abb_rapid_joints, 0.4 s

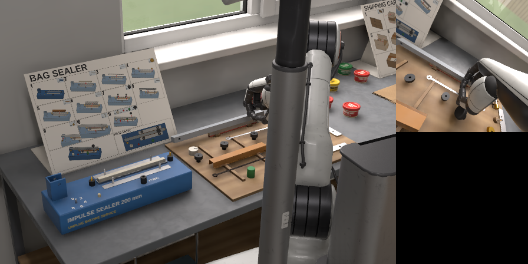R joints 34 33 87 32 49 -82, 688 -268 46, 0 11 -99, 99 14 2, 0, tips 25 59 153, 28 76 155, 9 63 90, -14 60 80, -31 59 73. Torso joints 388. Base. Camera -729 631 887, 80 -39 -47, -43 -90 1
MoveAbsJ [34.0,32.9,87.2,32.2,49.1,-82.2], vmax, fine, tool0;
g_MoveTo 0.0;
Set_thumb [24.6,59.1,152.6];
Set_index [27.8,75.9,155.3];
Set_middle [9.2,63.1,90.4];
Set_ring [-14.0,60.3,80.4];
Set_little [-31.2,58.7,73.2];
Set_torso [388.5];
Set_base [0.0,0.0,0.0];

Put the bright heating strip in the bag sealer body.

MoveAbsJ [33.3,29.0,91.7,31.5,42.6,-79.6], vmax, fine, tool0;
g_MoveTo 18.2;
Set_thumb [23.4,35.6,156.1];
Set_index [24.0,98.6,157.4];
Set_middle [9.2,61.9,99.2];
Set_ring [-14.1,58.2,87.3];
Set_little [-30.1,56.7,78.8];
Set_base [0.1,0.0,0.0];
